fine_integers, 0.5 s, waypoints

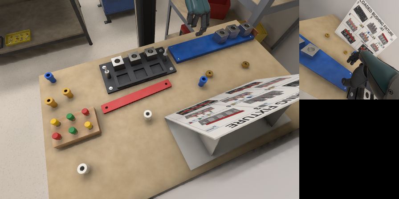R 489 -12 976, 0 0 -100, 100 7 0, 54, tips 15 12 124, 24 81 125, 6 81 125, -10 40 66, -21 39 60. Base. Camera 920 -376 1386, -43 17 -89, 37 93 0
48888,-1157,97580,21460,22937,-3,5399,1491,1245,12433,2363,8145,12547,579,8143,12520,-972,3989,6602,-2114,3903,5959,0,0,0

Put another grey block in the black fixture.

49739,12854,96086,20951,23317,60,5362,1484,1270,12432,2366,8127,12546,578,8135,12521,-977,3992,6563,-2091,3895,5964,9,-18,0
